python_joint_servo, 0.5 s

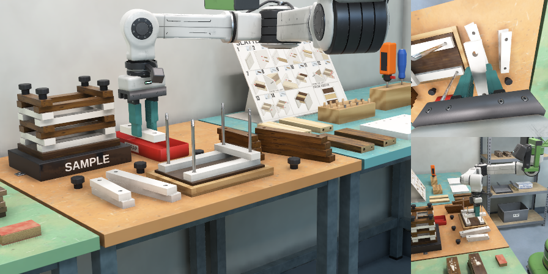R joints 24 84 -87 97 -96 93 -114, 755 206 947, 0 0 -100, -11 99 0, 29. Torso joints 390. Base. Camera -577 856 1280, 83 -50 -23, -52 -85 -3
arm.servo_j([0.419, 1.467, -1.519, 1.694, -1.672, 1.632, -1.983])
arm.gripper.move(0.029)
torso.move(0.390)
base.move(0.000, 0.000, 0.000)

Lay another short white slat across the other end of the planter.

arm.servo_j([0.647, 1.538, -1.455, 1.822, -1.576, 1.693, -2.078])
arm.gripper.move(0.000)
